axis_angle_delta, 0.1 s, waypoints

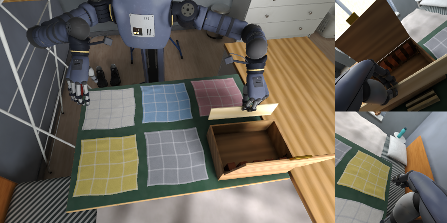R 569 -123 241, 0 0 -100, 100 0 0, 96, tips 15 -12 123, 21 106 124, 4 106 125, -13 107 122, -28 104 102. L 538 486 185, 5 1 -100, -98 -21 -5, 0, tips 14 -40 125, 23 -55 126, 6 -55 125, -10 -43 56, -22 -42 51. Base. Camera 1029 219 799, -57 -5 -82, -10 100 0

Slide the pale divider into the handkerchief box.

right position: 0.0 0.0 -0.1; thumb: 0.0 0.0 0.0
left position: 2.8 0.9 0.2; rotation: 0.34 -0.92 0.21 1.5; gripper: 0.0; thumb: 0.3 -2.4 -1.1; index: -0.2 1.3 -0.6; middle: 0.0 1.1 -0.6; ring: 0.0 0.1 0.0; little: 0.1 0.1 0.1
base: 0.1 0.0 -0.1
